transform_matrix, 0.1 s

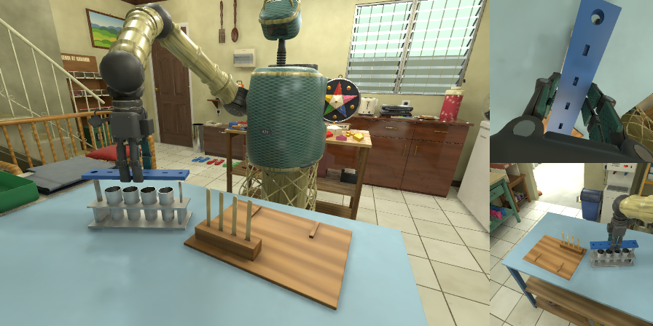R 832 -78 150, 1 0 -100, -89 -46 -1, 47. Camera 1193 415 363, -84 -44 -32, -47 88 1
matrix: 0.462 -0.887 0.006 0.832 -0.887 -0.462 0.004 -0.078 -0.001 -0.007 -1.000 0.150; gripper: 0.047

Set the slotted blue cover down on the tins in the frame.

matrix: 0.462 -0.887 0.003 0.828 -0.887 -0.462 0.002 -0.084 0.000 -0.004 -1.000 0.147; gripper: 0.042
